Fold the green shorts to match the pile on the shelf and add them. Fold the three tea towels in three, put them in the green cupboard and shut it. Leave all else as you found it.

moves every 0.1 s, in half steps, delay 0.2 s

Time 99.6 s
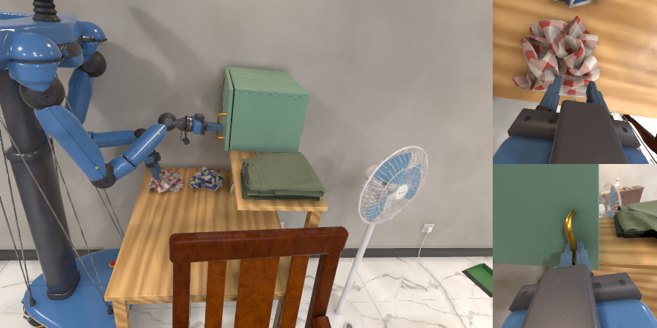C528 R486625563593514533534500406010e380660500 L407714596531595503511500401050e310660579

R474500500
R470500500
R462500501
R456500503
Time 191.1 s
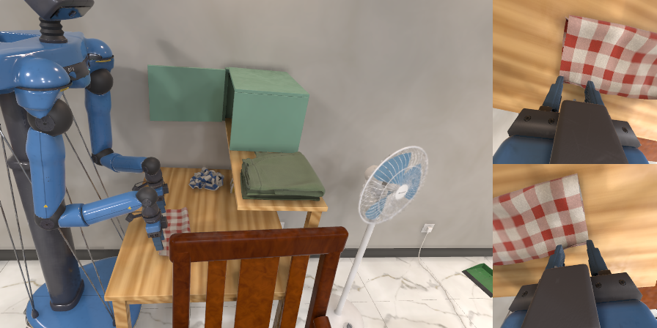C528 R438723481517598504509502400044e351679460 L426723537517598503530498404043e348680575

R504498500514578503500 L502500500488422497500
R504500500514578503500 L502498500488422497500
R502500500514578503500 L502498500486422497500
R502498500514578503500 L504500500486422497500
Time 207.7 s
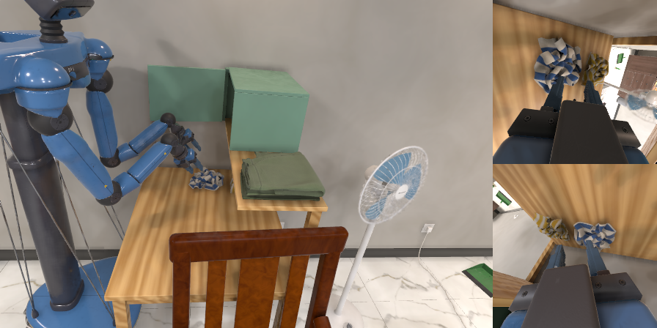C528 R459689574545579542411545511042e387673491 L451688620556579522582443497041e357680572

R463548535513490515500 L468546502499498514500
R464546533511492515500 L472542502499496514500
R466544533511492513500 L474540502499496514500
R472534528511492511500 L478532502499498510500
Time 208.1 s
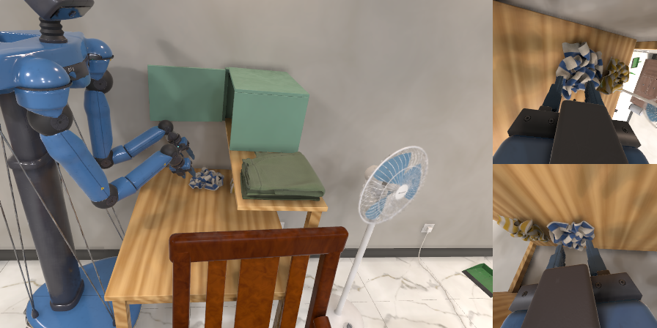C528 R449702583530578555405530509042e385675489 L443700620546586523588452499044e352680569

R479524520509494507500 L484522501498498506500
R489512509504498504500 L492510501500500504500
L498502500500500502500
hold
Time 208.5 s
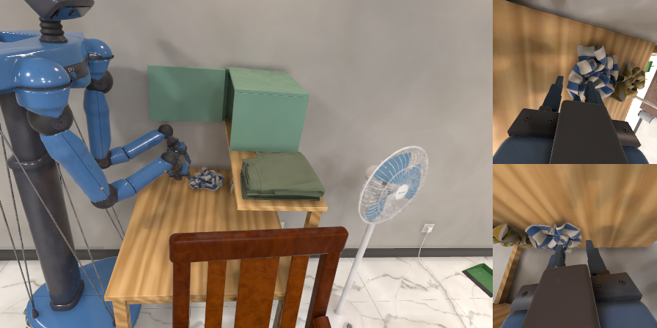C528 R443710589520576562402521506042e384675489 L438708621539589523591460502044e350680568

hold
R504504504498494502500 L505508508498500504500
R507512510494486502494 L511518517495500508495
R509518513492478505500 L518530527491500513500
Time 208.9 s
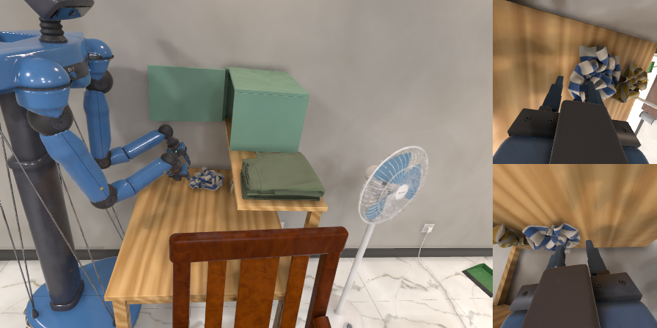C528 R442711589519576562402520505042e384675488 L438708621538590523592461502044e350680568

R511522517490472507489 L522536532487502517492
R511524519490470507500 L525536534487502519500
R512522521490470505497 L523534534487500519500
R512520523492474505500 L521528535487500519500
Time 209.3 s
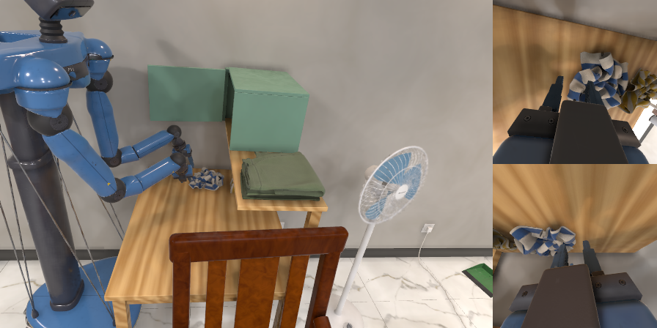C528 R444715593505580559402516486031e390671494 L442715627528595516596471503044e359680574

R510518527492476505500 L519520533487502519500
R512518529490476503500 L519518533489504517497
R512518527490476503497 L517520533489502515496
R508520521492482503500 L512520525491502513500
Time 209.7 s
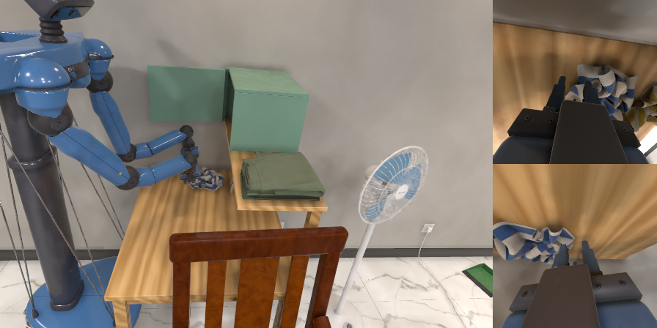C528 R447720598490584553407511466028e400663505 L447721635514599506599486504033e373678584

R505520512496488502500 L509520515495502508500
R502520504 L504520506
R500520500 L500518502
R500518498 L498518500
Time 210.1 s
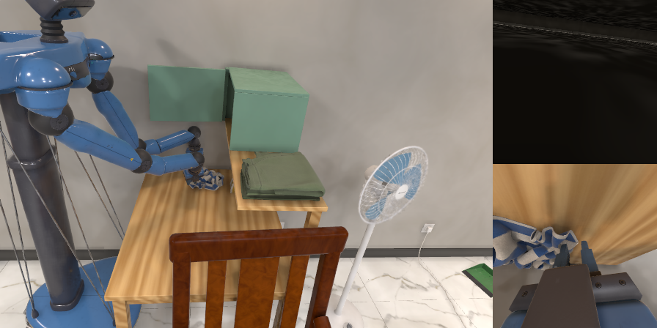C528 R449725603482586548412507454025e410650516 L449727640505600500600495504032e382674591

R500516500 L500516500
R500512500 L500514500
R500510500 L500510500
R500508500 L500506500
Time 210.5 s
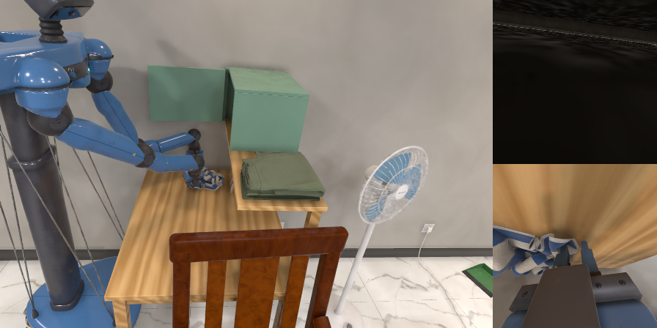C528 R449729602482586548412507454025e412645519 L449730640505600500600495504032e382674591

R500502500 L500502498
L500502498
hold
hold
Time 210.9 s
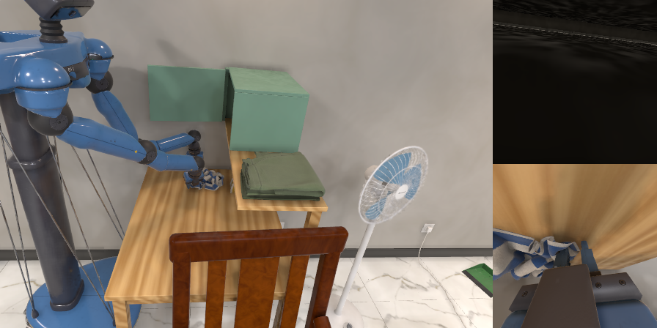C528 R449730603482586548412507454025e414641521 L449732640505600500600495504032e382674591

R500502500500500498495 L500502500500500500494
R500502500500502498490 L502502500500500500487
R502502502502502498500 L504502500
R504502502502502496485 L506502500500500500480
R506502504502502496500 L508502499
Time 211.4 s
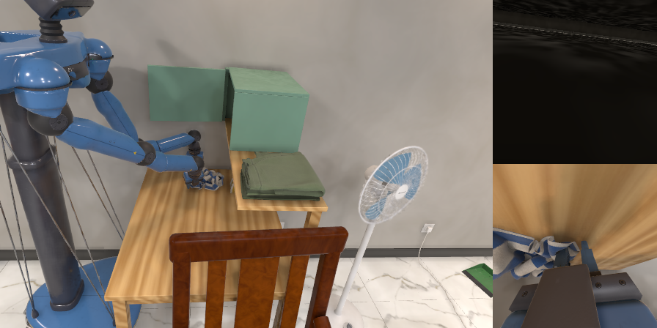C528 R449730602483586548411508454025e413643520 L449732640505600500600495504032e383674591

R504502504502502496496 L508502499500500500495
R506502506504504496500 L508502501
R504502504502504496495 L508502501
R504502502502502496500 L508502501
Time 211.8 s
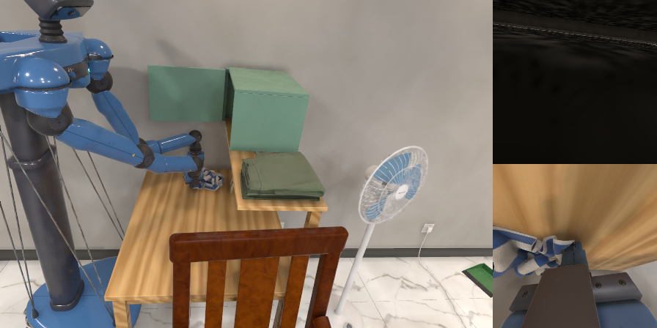C528 R450730603486586549411511456004e411646518 L451732639505600500600495504006e384673592

R504502502502502498500 L508502501
hold
hold
L502502500
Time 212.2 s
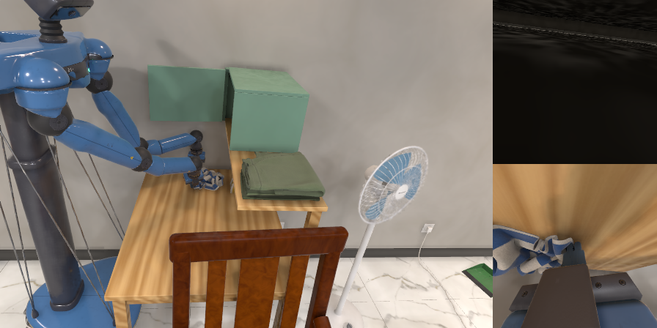C528 R451730603490585551410514458002e410648517 L452732640505600500600495504006e385673592

hold
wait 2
R500500498 L500500500
R500498494502502498500 L498498500500500498500
R497496488 L496494498502500498495
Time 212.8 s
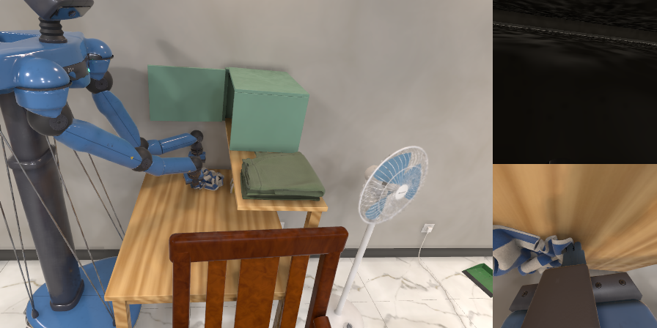C528 R451730603490585551410514458002e410648517 L453732640505600500600495504005e385673592

R495492482502502500500 L496490496502500496500
R495490480502502500500 L496488494502500496500
R495492480504504500500 L493490492502500498500
R492492475504508502500 L493492490504498498500
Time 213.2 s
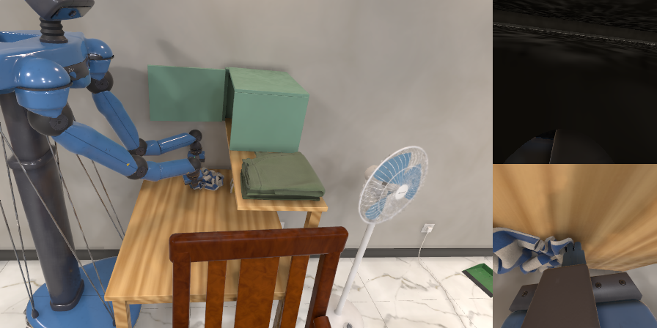C528 R450729600491585552410516460002e407655512 L452730639508600501600492504005e383673591

R489490467506510502500 L491492491504498496500
R487488463506510502500 L489492489504498496500
R485488463506510502500 L489492487504498498500
R485488463506512502500 L489492485504498498500
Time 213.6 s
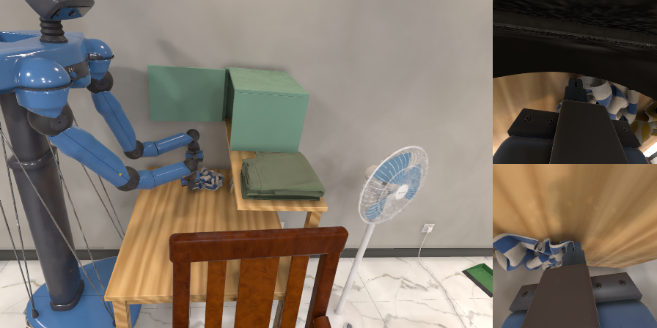C528 R448727594494583556407517466002e401663503 L450729637510599504599490504001e380675589

R485490461506512502500 L489492485504498498500
R485490461506512502500 L489492483504498498500
R487488459506512502500 L489492483504498496500
R491488457506512502500 L487490481502498496500
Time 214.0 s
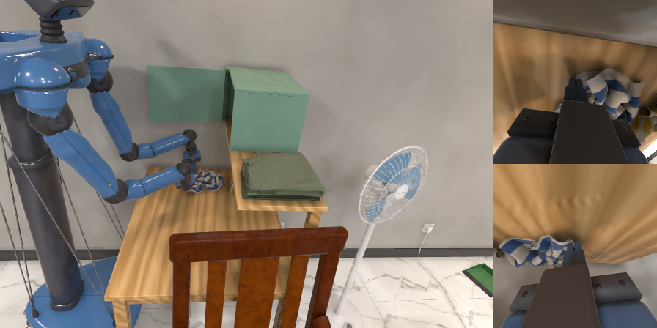C528 R445724585498580560405517475002e393671493 L448727634512599507599488506001e376677585

R490488453508512501500 L484488477502498496500
R492488450508512499500 L484486475502498494500
R492488450506512500500 L486486475502498494500
R492488452506512500500 L484486475502498496500
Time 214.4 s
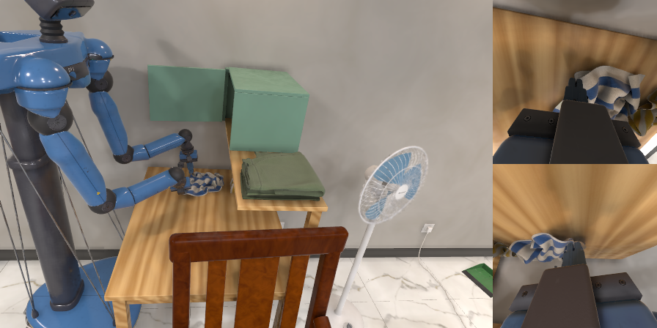C528 R442721574504576565403518486002e383677480 L444724629516598509598483507001e369679580

R495490454508512499500 L484488477500498496500
R495492462506510502500 L489490483500498496500
R496494474504506502500 L491492489
R499496488502504500500 L496496494
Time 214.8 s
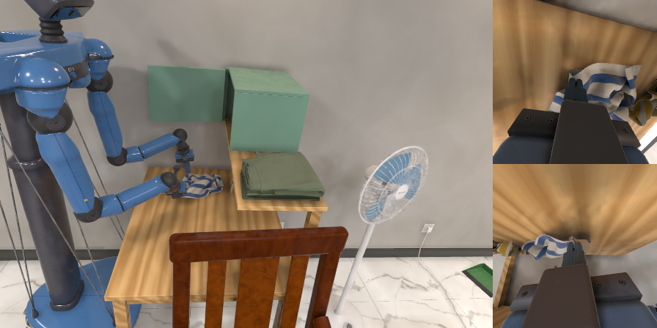C528 R441719565510573568402518495002e376679473 L441721624519598510598480508001e365680577

hold
R500500500 L500500500500500498500
hold
hold
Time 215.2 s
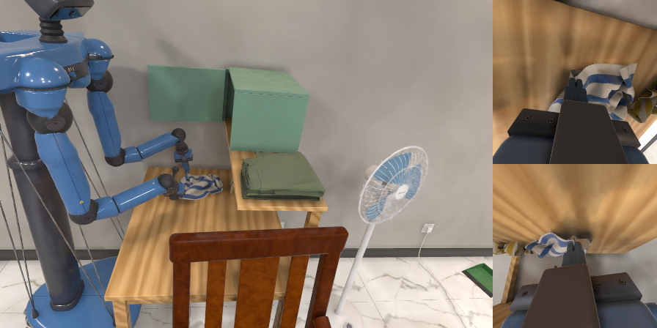C528 R441718562511572568402518497002e374680470 L441721623519598510598480508001e363680576

hold
hold
R502498498 L502498498
R505494490 L503492492500500498500
R508486479500502498500 L505484482500500496500
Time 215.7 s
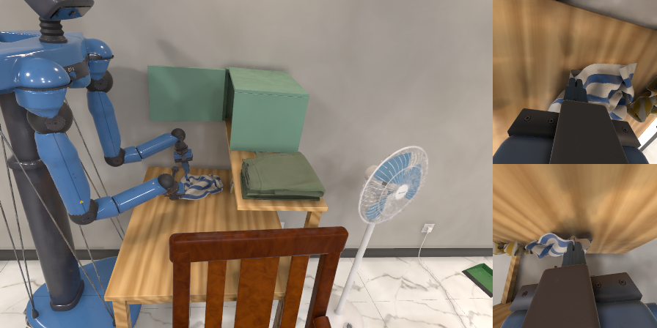C528 R441718562511572568402518497002e374680470 L440721623520597510597479508001e362680575

R513476465500506496500 L506474469500500494500
R517472455500506494500 L507466461497500492500
R518470452500506494500 L509464459497500490500
R518468452500506494500 L511464459497500490500
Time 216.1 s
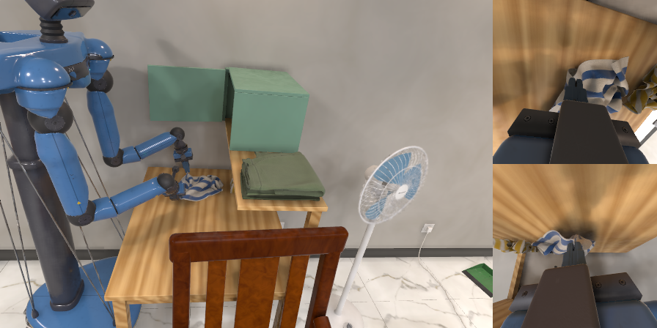C528 R444714555515572568402521500002e371680468 L442715617524597510596475509001e360680574

R519466454500506494500 L511462461497500490500
R521464456500506494500 L513460461497502490500
R523460454500508494500 L517458461497502490500
R526456452502510494500 L519452458495500488500
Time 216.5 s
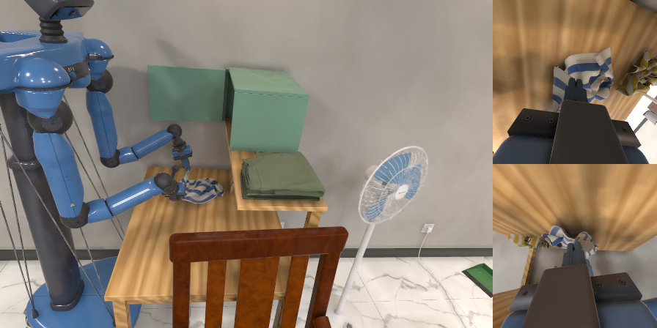C528 R448706545521571567403525504002e368680465 L445707608531595508594468509001e358680572

R530446452501510492500 L523442454495500484500
R534438449499512490500 L528436452497500480500
R538434449499514488500 L533434453497500480500
R538432451501514488500 L533432455495500482500
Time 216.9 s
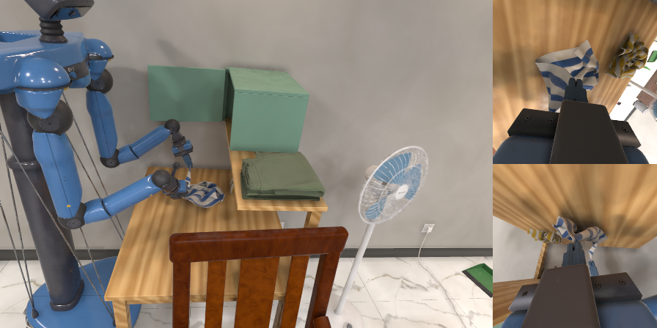C528 R454696535529569566405530511002e367680464 L449696599540591506591459510001e359680572

R536432451501512490500 L533430455495500482500
R537432453499512490500 L533430455497500480500
R537430453499514490500 L533430455497500480500
R537430455499514490500 L533430457495500480500
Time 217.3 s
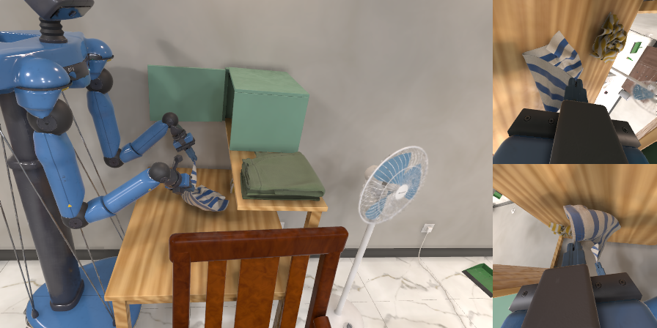C528 R462681524541566562409537520002e370680465 L456681589553585503584447511001e363680573

R539428457499512486500 L535428459497500480500
R539426459499512484500 L535426461497498480500
R537426459497514482500 L535424463497498480500
R539424461497514482500 L535424463496498478500
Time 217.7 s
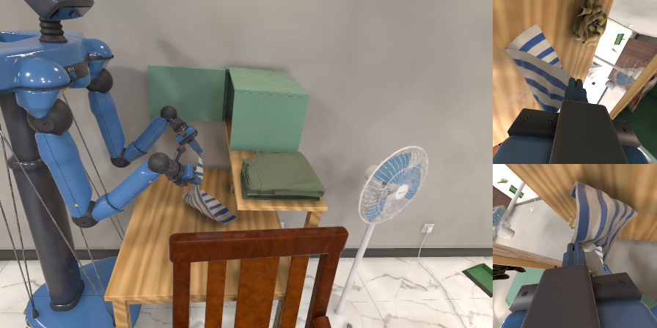C528 R470665514553562557416546529002e378679466 L464665579565576501575436513001e370679573

R539424463497514482500 L535424465498498478500
R537424465497514482500 L536422467498498478500
R534426467497514482500 L534426469496498478500
R532430472497512484500 L530430474499498480500
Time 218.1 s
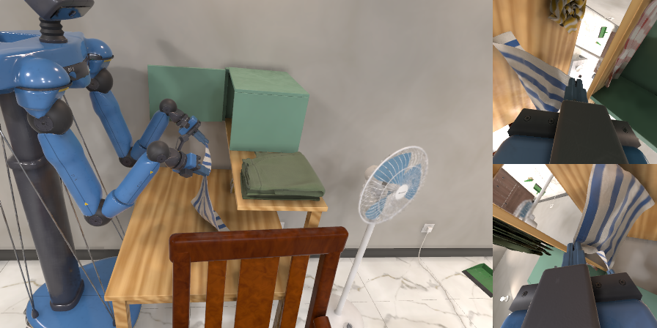C528 R479648505567555549426557536002e388677467 L472648571576565501564425516001e381677571

R526438476499508486500 L527438480501498484500
R521444482499506490500 L523446484501500488500
R519446487497506490500 L519446489501500488500
R519450489497506490500 L517448491501498488500
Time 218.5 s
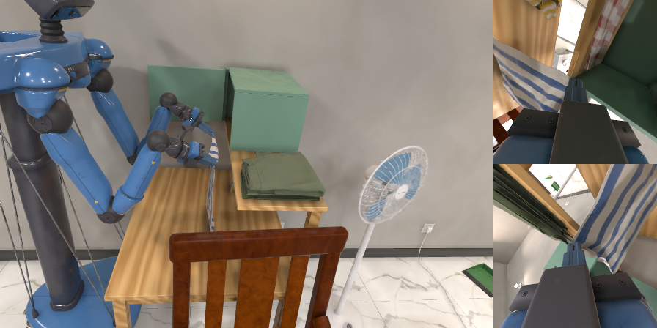C528 R486632498577548543437566540002e401673468 L479632566585553502552416517001e393672568

R514458493497506492500 L514458493501498490500
R510470493 L510470495499500492500
R504484498500502498500 L504484498500500496500
hold
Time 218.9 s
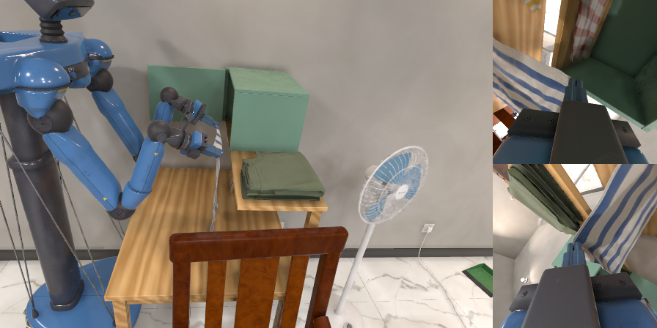C528 R489623497581545539442570541002e408670469 L482623564588547503546413517001e399669566

hold
hold
hold
hold
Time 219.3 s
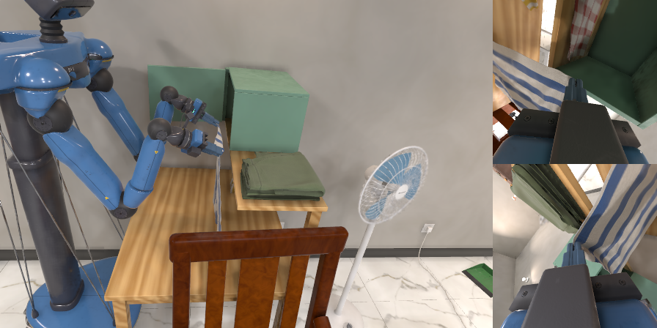C528 R489622497581544538442570542002e409669469 L482622564588547503545413517001e400668566

hold
hold
hold
hold
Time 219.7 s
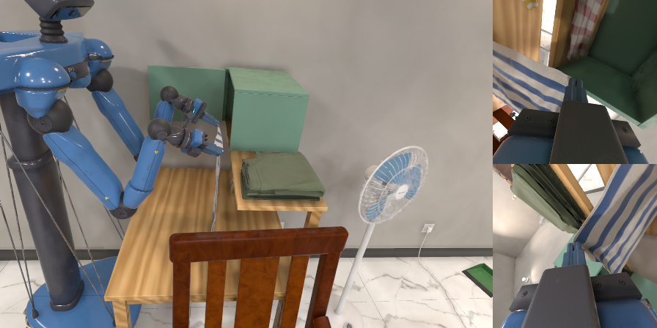C528 R490622497581544538442570542002e409669469 L482622564588547503545413517001e400668566

hold
hold
hold
hold
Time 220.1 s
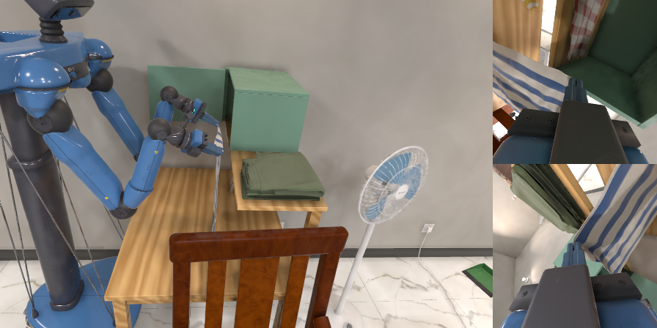C528 R489622497581544538442570542002e409669469 L482622564588547503545413517001e400668566

hold
hold
R496508498500498500500 L494506500504500502500
R490516499500498502500 L488514501506500506500
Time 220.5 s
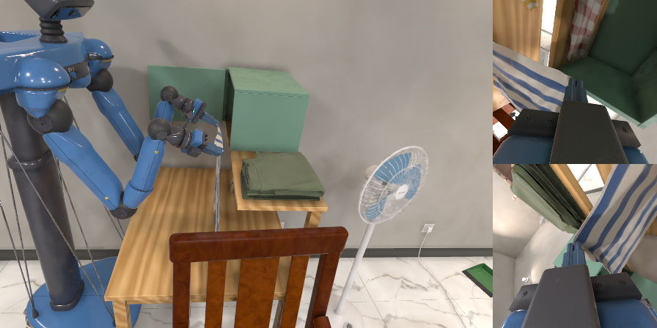C528 R489622497581544538442570542002e409669469 L482622564588547503545413517001e400668566

R482526499498498504500 L482520499511500509500
R478534498498496506500 L478526500513500511500
R476538498498496506500 L476530502513500509500
R476540500498496506500 L476534502511500509500
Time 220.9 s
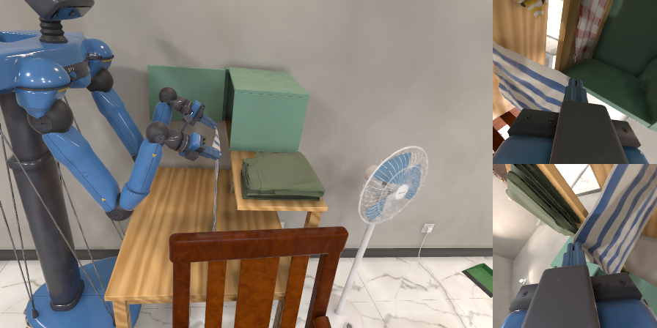C528 R487627496579546540440569540002e406671469 L479626564586551506550414512001e398669565

R474548502499494510500 L472544502505500514500
R470558500499492512500 L468554502501500516500
R468564500499490512500 L468558502499500518500
R468564500499490514500 L466560501499500518500
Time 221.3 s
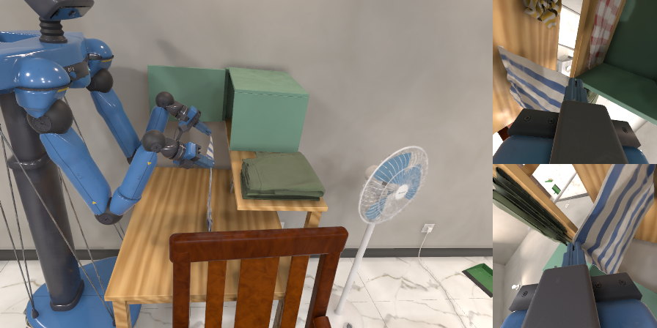C528 R480639496573553543433564536002e395676466 L472636564580559509559419507001e390673565

R466564501499492514500 L464560501497500516500
R466562501499492512500 L462560501497500516500
R464562501499492512500 L460560501499500518500
R460564501497490514500 L458562499499500518500
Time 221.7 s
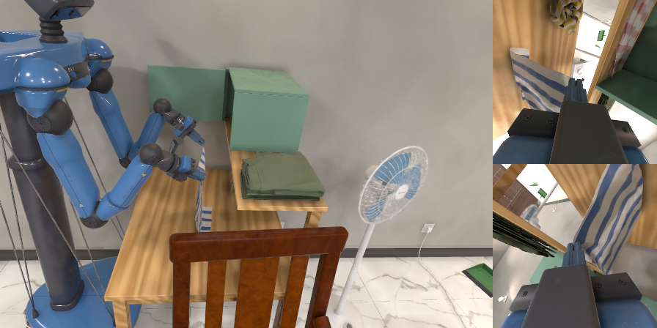C528 R473653496565560548424557531002e383679465 L465650564572569508569428508001e380677567

R458562499497490514500 L456562499497500518500
R456562497499490514500 L454560497497500516500
R456562497499490516500 L454560497497500516500
R454560497497490516500 L452560498497500518500
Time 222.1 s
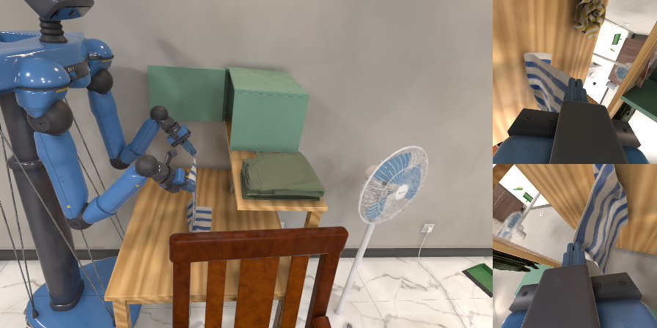C528 R465666496556566551418551525002e374680464 L456662564563577507577437508001e371679568

R452558498497490514500 L450558498499500518500
R450556496497490514500 L448556496499500518500
R450550496497492514500 L448552496497500516500
R450546496499492512500 L450548496497500516500
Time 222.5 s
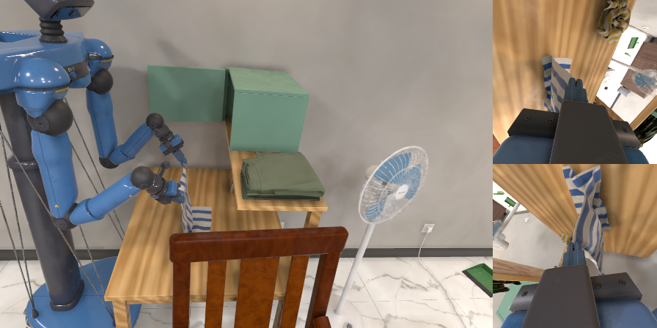C528 R454679496544572554411541518002e363680463 L445676564552585506584447509001e359680570

R450544496499492510500 L449544494499500514500
R449542494497492510500 L447542494499500514500
R447538494497492512500 L445540494497500516500
R447536494497494512500 L445538494497500516500
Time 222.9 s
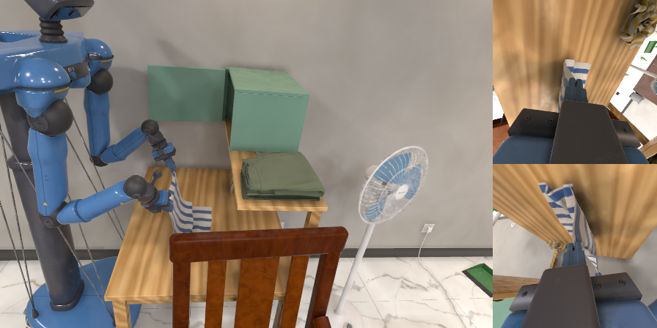C528 R443690495534576555406533512002e352679464 L434686562542590505590457510001e347680573

R452532496497494510500 L450532496499500512500
R458526495497494508500 L456526495499500510500
R462522495498494506500 L462522495499500508500
R464518495498496506500 L464518495500500506500
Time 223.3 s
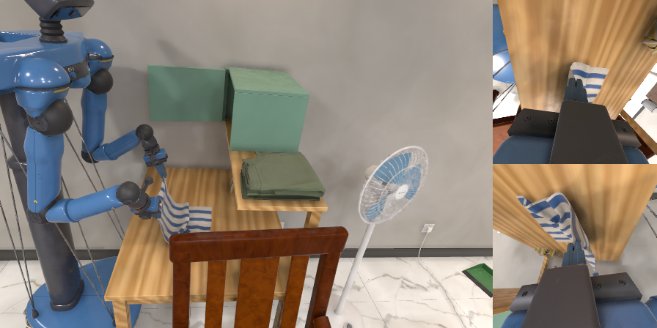C528 R431698494524580555403525506002e341677464 L421695561532595503594468511001e334678576

R464516497496496506500 L464516497500500506500
R464514497496496506500 L466516497498502506500
R472512496498496506500 L472512498498500506500
R480510498 L480508498
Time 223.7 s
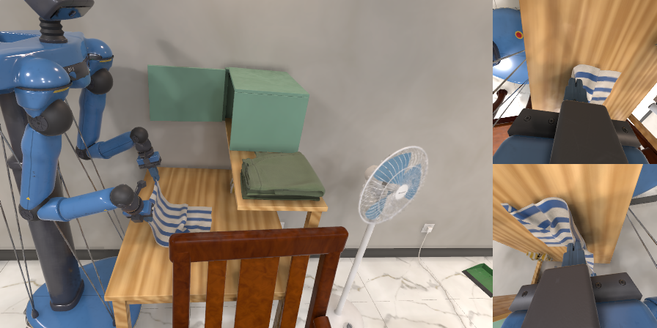C528 R423702493519582554402521503002e335675465 L413699560528596503596472510001e327675579

R490504499 L490504499500500502500
hold
hold
hold
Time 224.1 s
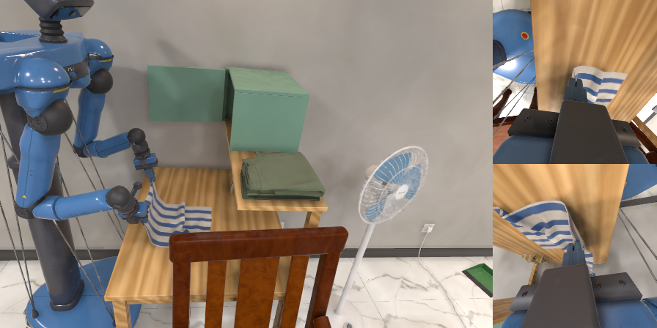C528 R420703492517582554402519501002e332674466 L410700560526597503596474510001e325675580

R500500500
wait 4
R500492500e502494500 L500490500e500492500
R500476500e502478500 L500476500e500478500
R500460500e502466500 L500460500e502464500
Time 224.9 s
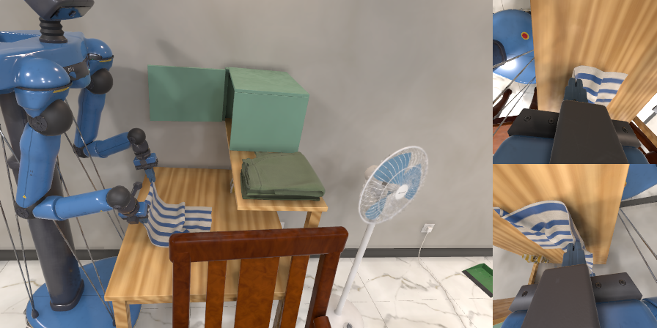C528 R420703492517582554402519502002e332674466 L410700560526597503596474510001e325675580

R500450500e504460500 L500450500e504460498
R500450500e504460500 L498450500e504460498
R500456500e502460500 L498456500e502460500
R500460500e502460500 L500462500e500460500
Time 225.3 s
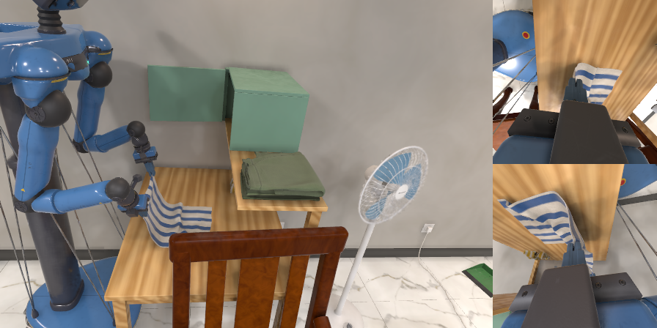C528 R420693492517582554402519502002e333667466 L410690560526597503596474510001e326668580

R500468500e498460500 L500470500e496458500
R500484500e496468500 L500484500e494468500
hold
hold
